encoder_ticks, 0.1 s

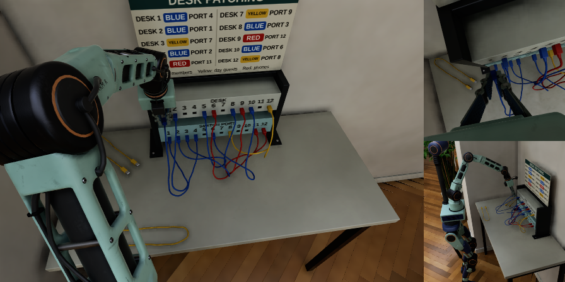R joints -35 29 -36 98 26 42 -21, 608 80 226, 31 5 -95, 15 -99 0, 13. Torso joints 402. Base. Camera 23 -75 820, 64 -1 -77, 1 -100 2
1650,2373,1640,3160,2346,2529,1814,13,402,0,0,2048

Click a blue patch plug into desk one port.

1652,2375,1641,3158,2346,2529,1813,0,402,0,0,2048
